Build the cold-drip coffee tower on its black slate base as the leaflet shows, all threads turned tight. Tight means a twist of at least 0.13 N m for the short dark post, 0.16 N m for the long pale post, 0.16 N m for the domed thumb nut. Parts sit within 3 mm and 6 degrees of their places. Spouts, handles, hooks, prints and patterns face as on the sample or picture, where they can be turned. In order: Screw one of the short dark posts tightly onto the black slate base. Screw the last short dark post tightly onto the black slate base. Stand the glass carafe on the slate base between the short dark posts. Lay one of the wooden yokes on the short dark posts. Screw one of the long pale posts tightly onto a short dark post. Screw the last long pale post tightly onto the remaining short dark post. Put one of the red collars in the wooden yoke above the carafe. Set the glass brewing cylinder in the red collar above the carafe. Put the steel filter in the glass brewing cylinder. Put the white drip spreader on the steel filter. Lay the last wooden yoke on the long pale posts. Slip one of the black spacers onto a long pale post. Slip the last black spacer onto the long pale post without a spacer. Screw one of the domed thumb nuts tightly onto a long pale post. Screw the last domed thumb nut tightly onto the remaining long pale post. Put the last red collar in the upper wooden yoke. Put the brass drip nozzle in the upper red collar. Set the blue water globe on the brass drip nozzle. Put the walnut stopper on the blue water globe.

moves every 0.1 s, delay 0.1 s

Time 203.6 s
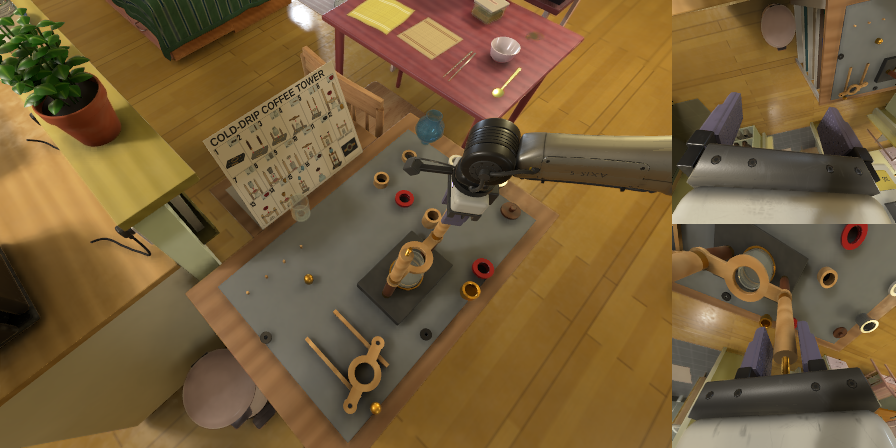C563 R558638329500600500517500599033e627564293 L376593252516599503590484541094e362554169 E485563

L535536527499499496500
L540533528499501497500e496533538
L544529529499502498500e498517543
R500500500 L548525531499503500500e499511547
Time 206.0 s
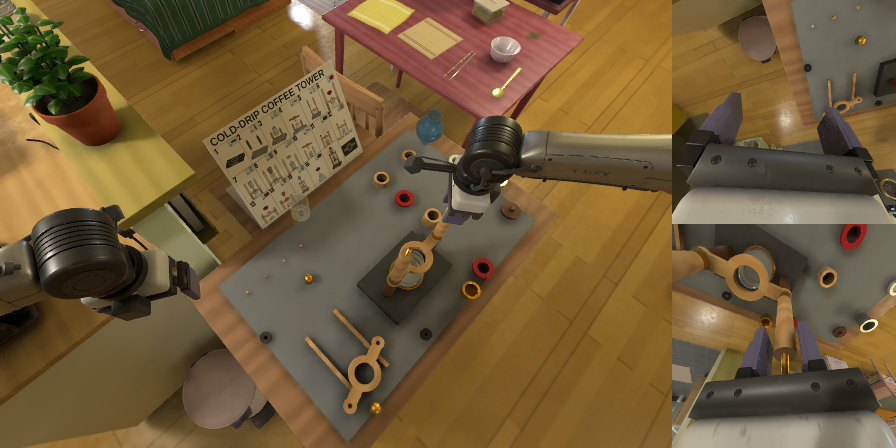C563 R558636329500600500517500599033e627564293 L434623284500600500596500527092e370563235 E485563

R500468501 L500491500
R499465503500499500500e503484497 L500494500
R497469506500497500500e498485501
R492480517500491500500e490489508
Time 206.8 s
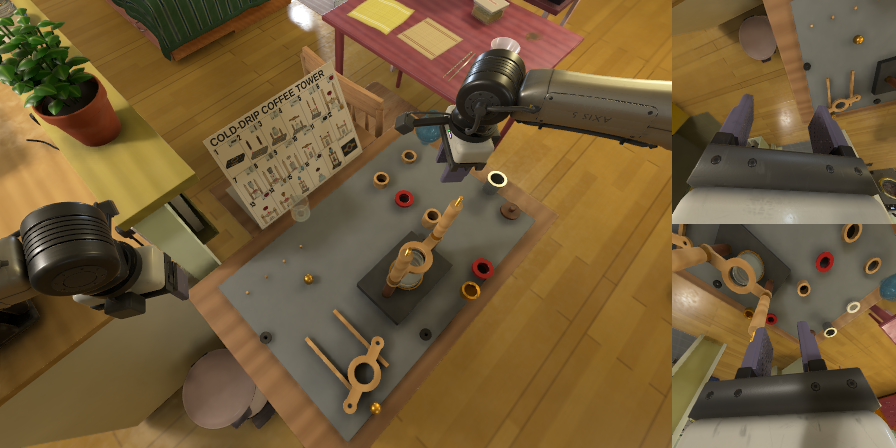C563 R552620344500600500490500599033e620557298 L434620284500600500596500527069e369561235 E485563

R484509540500479500500
R488507529501485500500
R492505519501491500500
R497503509501496500500
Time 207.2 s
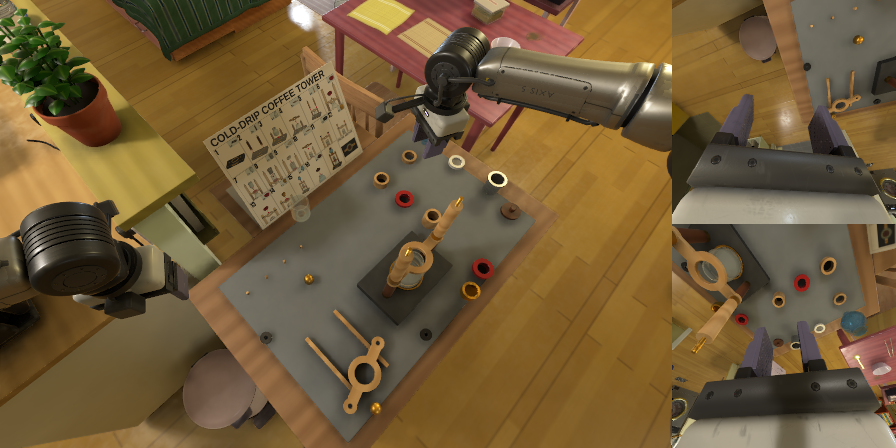C563 R546624359500600500464500593033e607560306 L434620284500600500596500527069e370561235 E485563

hold
R500500500
R500500500500500500500
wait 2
B503495500
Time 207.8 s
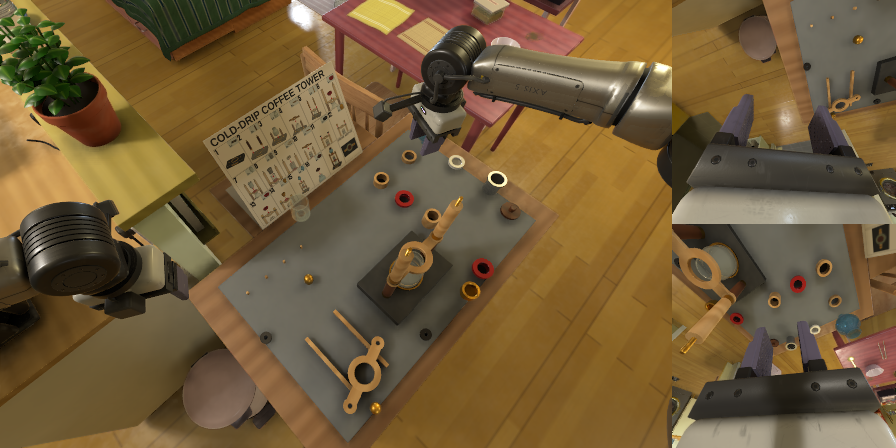C563 R545624361500600500462500592033e605561307 L434620284500600500596500526069e369561235 E485563

B508486500
B514475500
B520465500
B524457500
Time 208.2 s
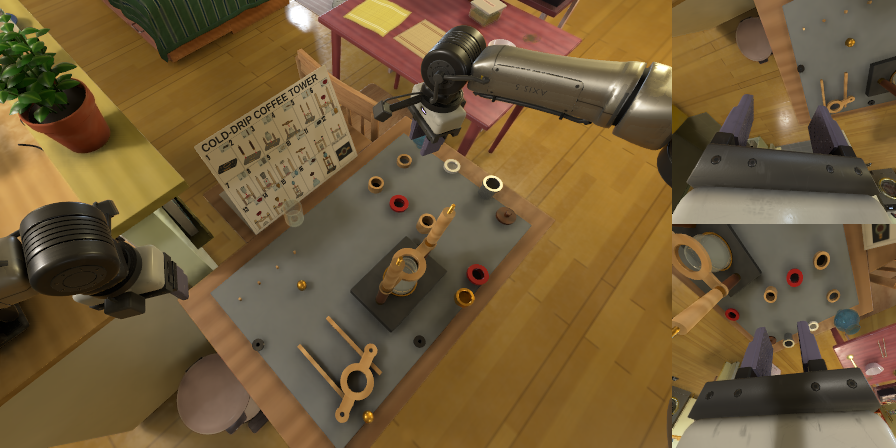C563 R547626359500600500461500592033e605562304 L435621282500600500596500527069e370563231 E485563

B528451500
B531446499
B532443499
B533442500
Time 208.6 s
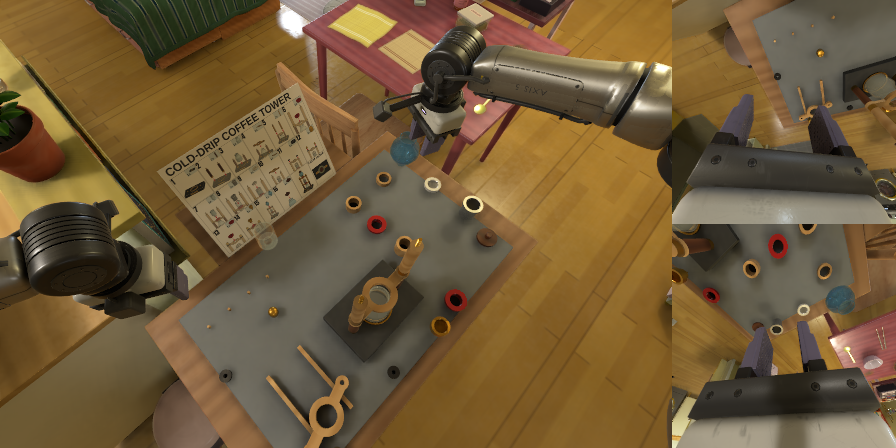C563 R548629361500600500462500593033e604566304 L435625285500600500597500526069e368566234 E485563

B533444500
B531447500
B527452500
B523458500
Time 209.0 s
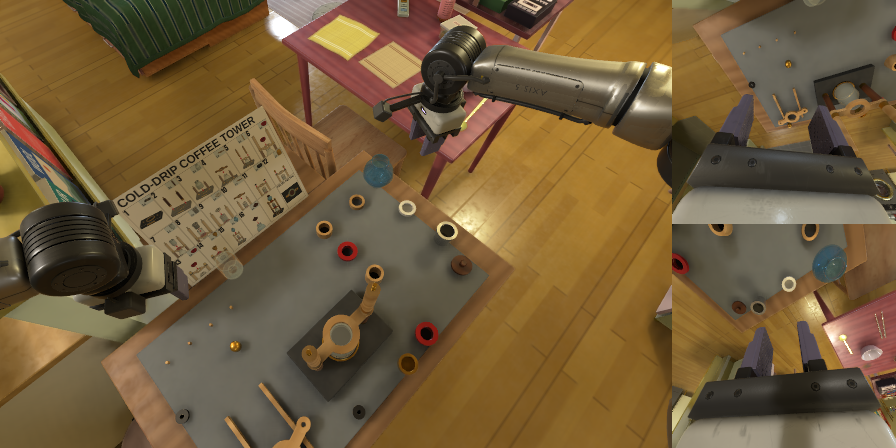C563 R547629361500600500462500593033e604566304 L435626284500600500597500526069e368567234 E485563

B519467500
B514477500
B508486500
hold
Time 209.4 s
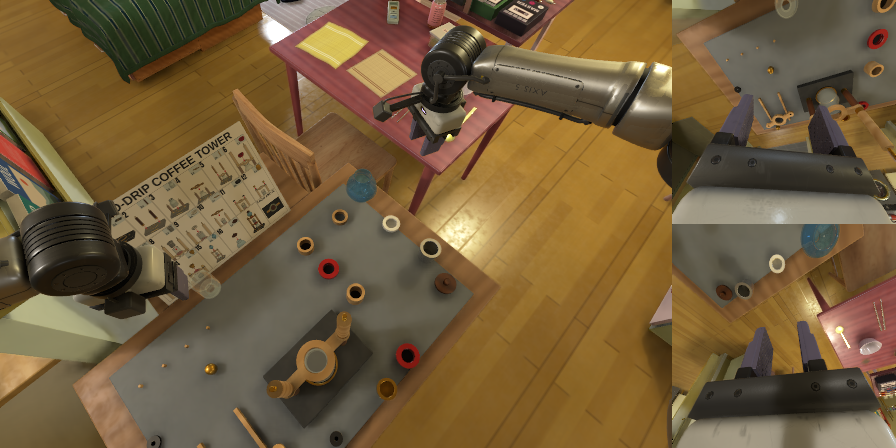C563 R542631361500600500461500592033e601568307 L431627284500600500596500527069e366569234 E485563

hold
hold
hold
hold
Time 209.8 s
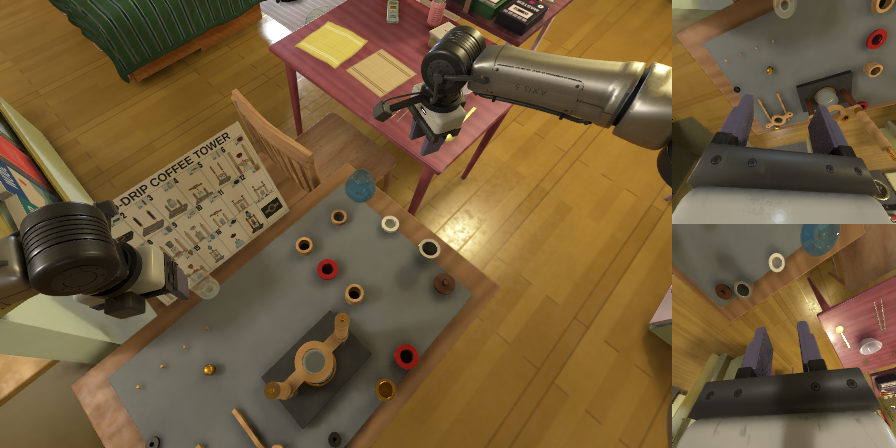C563 R543633358500600500462500592033e602569304 L431629281500600500597500526069e367570233 E485563

hold
L504505502
L509510505
L516519510500499500500
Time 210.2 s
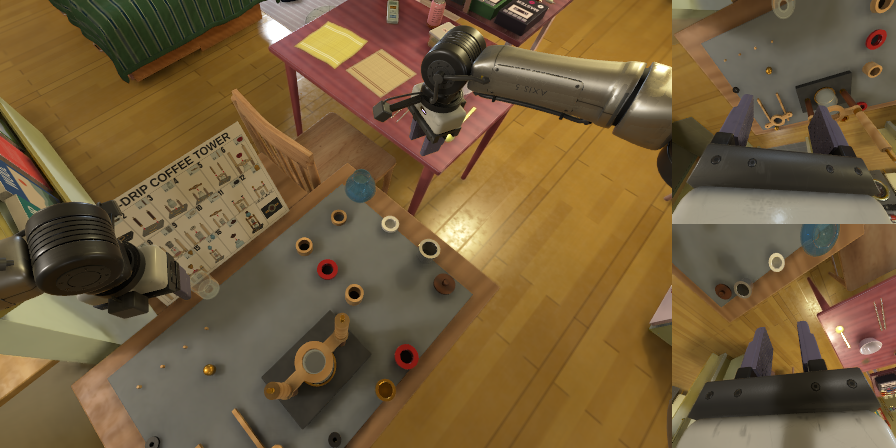C563 R543633358500600500462500592033e602569304 L432630282500600500597500526069e367570234 E485563

L522527513
L530535517500499500500
L535540520500498500500
L537543522e532524536
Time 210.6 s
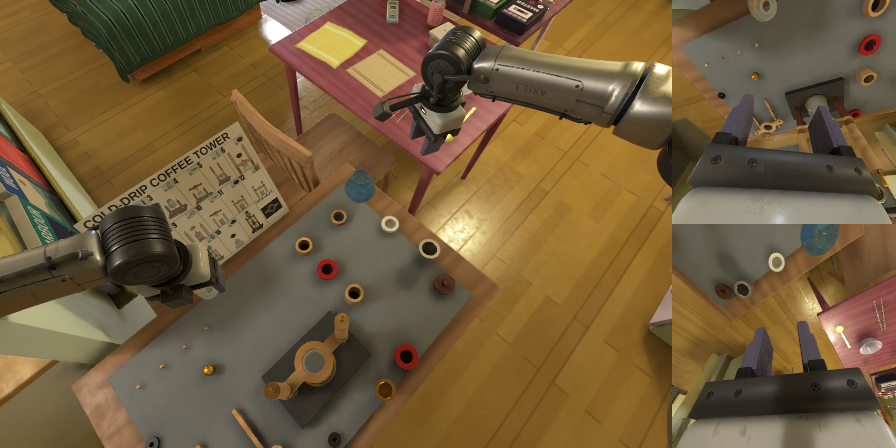C563 R543633358500600500462500592033e602569304 L443643288500600500596500528069e374576244 E485563

L537544522e534525533
L537544523501498500500e538528531
L538545523e540531527
L538544523e542530524
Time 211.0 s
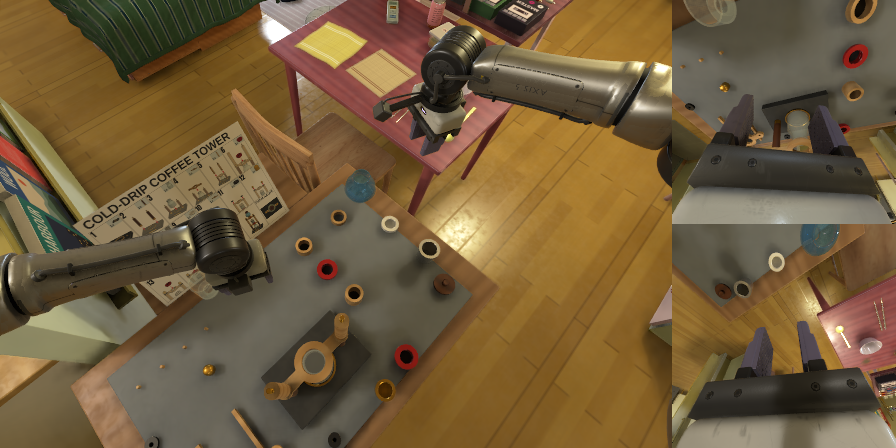C563 R543633358500600500462500592033e602569304 L459661298500600500595500530069e389588259 E485563

L538544522500498500500e544531520
L537545523e546530517
L537545523501498500500e548529514
L537544523e551528511
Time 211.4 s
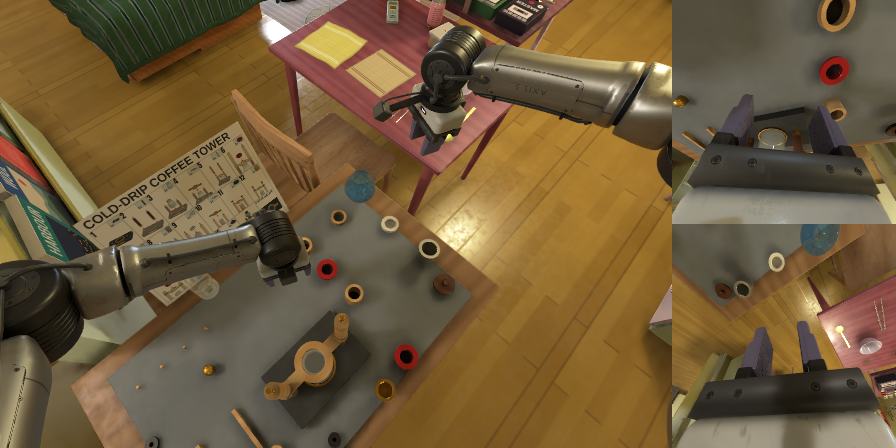C563 R543633358500600500462500592033e602569304 L475681307500600499595500532069e408601268 E485563

L536542522501499499500
L532537519500498499500
L526531516
L518521512501499500500
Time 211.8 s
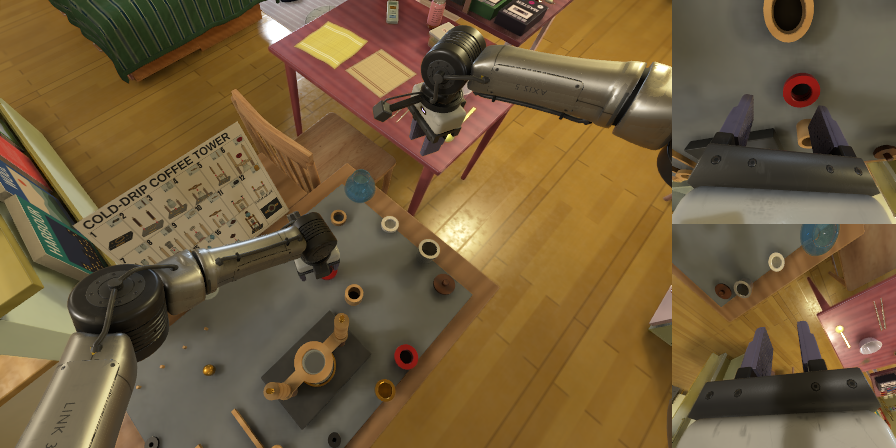C563 R543633358500600500462500592033e602569304 L490698316500600499594500535069e430613271 E485563

L511513508
L504506504
hold
hold
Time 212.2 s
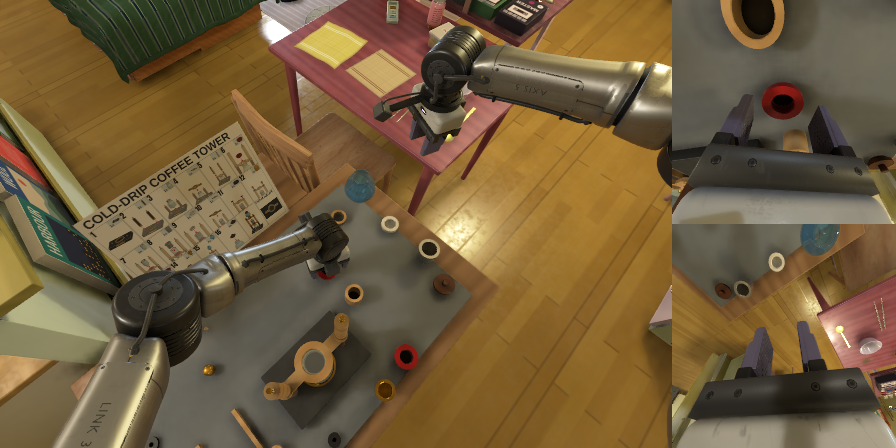C563 R543633358500600500462500592033e602569304 L494703318500600500594500535069e440618270 E485563

hold
hold
L500506500
L499512500
L500514499
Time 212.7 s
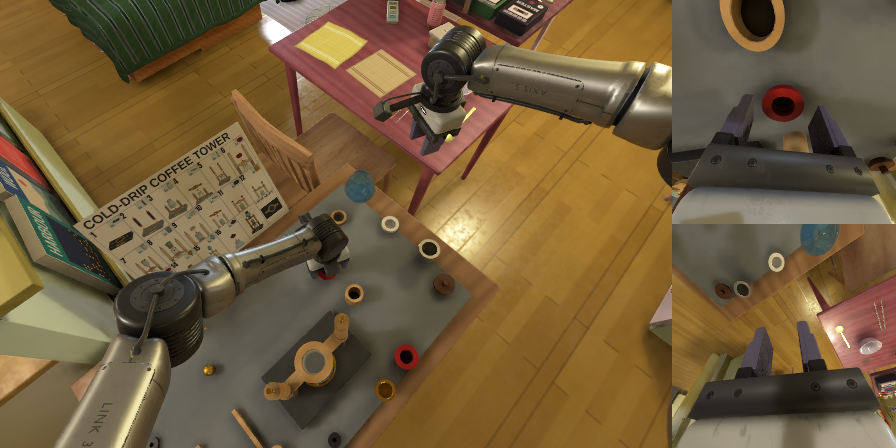C563 R543633358500600500462500592033e602569304 L494705318500600500594500535069e440618270 E485563

L499512500
hold
L500502500
L500500501
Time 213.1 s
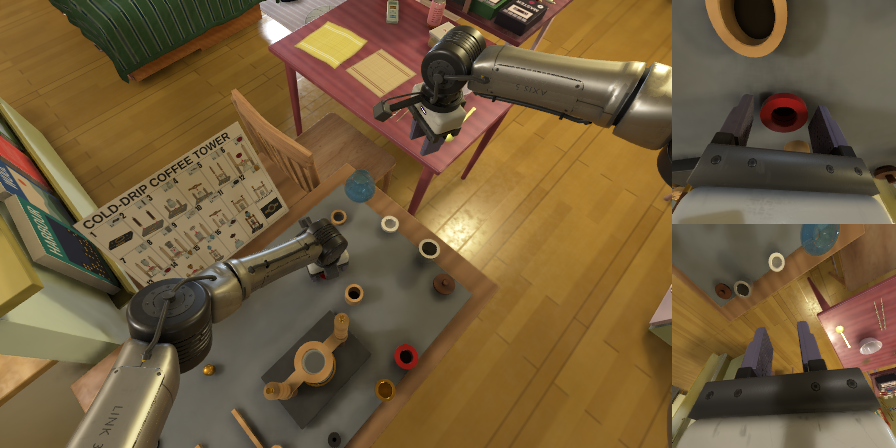C563 R543633358500600500462500592033e602569304 L493709318500600500594500535069e443621269 E485563

L500500500500500500472
hold
L500500500
hold
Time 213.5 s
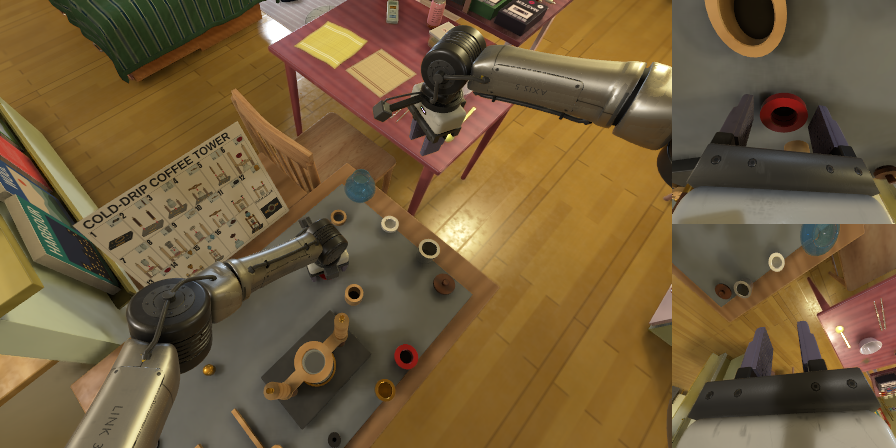C563 R543633358500600500462500592033e602569304 L493709318500600500594500535065e443621269 E485563

hold
hold
hold
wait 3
L500494500
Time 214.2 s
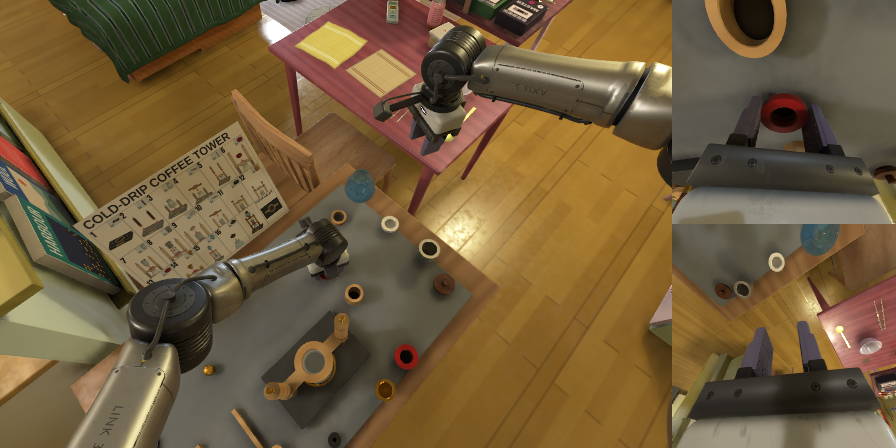C563 R543633358500600500462500592033e602569304 L493709318500600500594500535051e443621269 E485563

L499487500
L496478499e483485507
L491471494500499500500e474480508
L480465486500497500500
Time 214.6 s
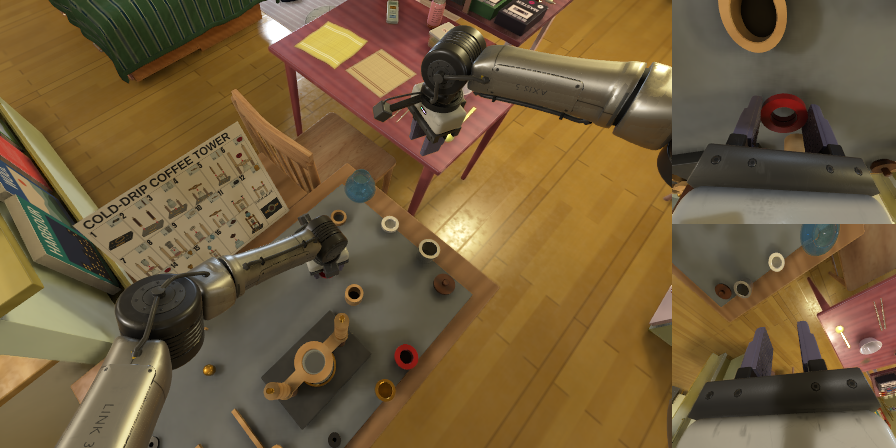C563 R543633358500600500462500592033e602569304 L493703318500600500594499535051e439618270 E485563

L468464479499495500500
L460465474499494500500
L459466471499493500500
L460466468499493500500e447476485
